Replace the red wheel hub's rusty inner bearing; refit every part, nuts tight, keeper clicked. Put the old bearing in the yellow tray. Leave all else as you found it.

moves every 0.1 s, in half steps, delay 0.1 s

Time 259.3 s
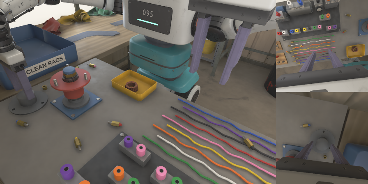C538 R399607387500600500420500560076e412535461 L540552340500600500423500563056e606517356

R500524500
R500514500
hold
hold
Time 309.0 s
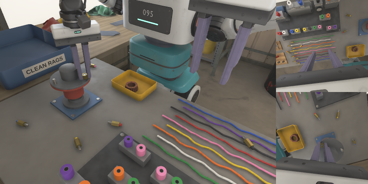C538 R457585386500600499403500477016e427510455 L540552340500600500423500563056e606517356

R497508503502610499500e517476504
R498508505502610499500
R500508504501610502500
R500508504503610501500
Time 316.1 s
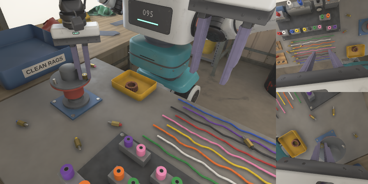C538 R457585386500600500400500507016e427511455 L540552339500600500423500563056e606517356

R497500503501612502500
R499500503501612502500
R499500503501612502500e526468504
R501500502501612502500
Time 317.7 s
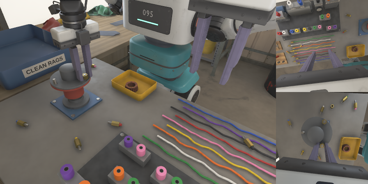C538 R457585386500600500563500578023e441496456 L540552339500600500423500563056e606517356

R498500501500408500500
R500500500501394502500
R500500500501390502500
R500500500500390500500
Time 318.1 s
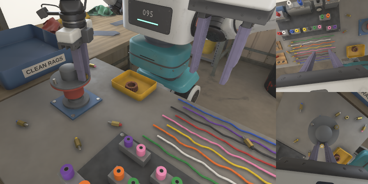C538 R457585386499600500502500600023e435501456 L540552340500600500423500563056e606517356

R500500500502390499500
R500502500502388499500e481524495
R500500500500388500500
R500500500500388500500
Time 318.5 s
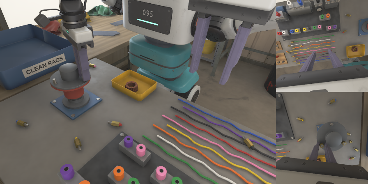C538 R457586386500600500427500569023e430507455 L540552340500600500423500563056e606517356

R497500497500390500500
R499500498500390500500
R501500502500390500500
R501500502502388499500e489520496
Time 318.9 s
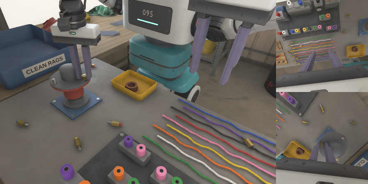C538 R457585386499600500400499492023e426513454 L540552339500600500423500563056e606517356

R497502499502388499500
R500500489499388498500
R500502480498384496500
R503502477499380494500
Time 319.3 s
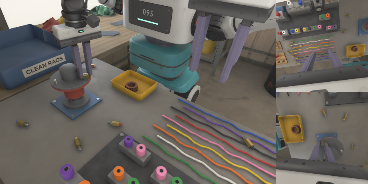C538 R457585389497600501435499424021e423518454 L540552341500600500423500564056e606517356

R502502488503380497500e494522492
R500500500501384497500e494518496
R501500502500386500500
R500502500500386500500
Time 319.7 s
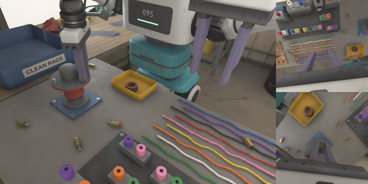C538 R457585386499600500528500404023e422522452 L540552340500600500423500563056e606517356

R500500500502388499500
R500500500502390499500e497514497
R500500500500400500500
R500500500500416500500
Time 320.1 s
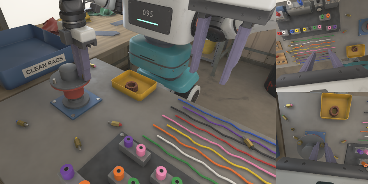C538 R457586386500600500584500446023e421526452 L540552340500600500423500563056e606517356

R500500500500450500500
hold
hold
R500500500500500500477
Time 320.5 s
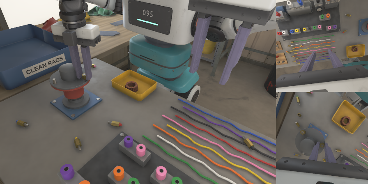C538 R457586386500600500597500474023e421527451 L540552339500600500423500563056e606517356

hold
hold
hold
hold
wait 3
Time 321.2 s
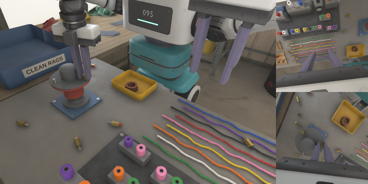C538 R457586386500600500597500474016e421527451 L540552339500600500423500563056e606517356

hold
hold
R498500501501536502500
R498500501501572502500
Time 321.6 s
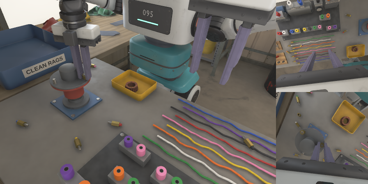C538 R457586386500600500590500457016e421527451 L540552339500600500423500563056e606517356

R498500501500594500500
R498500501500606500500e505478507
R498500501500610500500
R498500501500610500500
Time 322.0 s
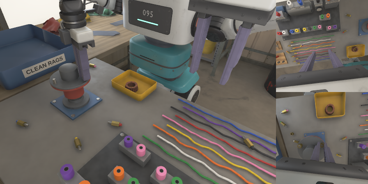C538 R457586386500600500543500410016e422523452 L540552339500600500423500563056e606517356

R498500501500610500500
R500500500500612500500
R500500500500612500500e511474504
R499500498500612500500
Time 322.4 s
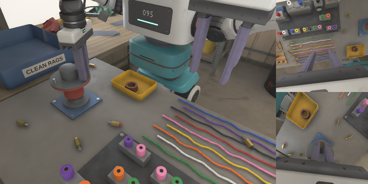C538 R457586386500600500462500408016e423519453 L540552340500600500423500563056e606517356

R497500499501610502500
R497500499501610502500
R498500501500612500500
R498500501498612501500e515470504
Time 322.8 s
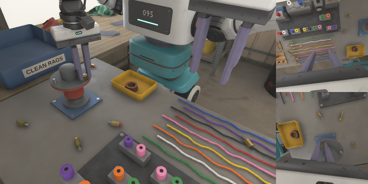C538 R457586386500600500403500477016e425515454 L540552339500600500423500563056e606517356

R498500501501610502500
R497500499501610502500
R497500499501612502500
R497500499501612502500
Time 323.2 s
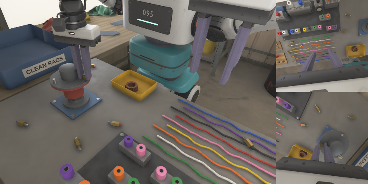C538 R457586386500600500412500547016e428509455 L540552340500600500423500563056e606517356

R498500501501612502500e524468505
R498500501501612502500
R498500501501610502500
R498500501501610502500
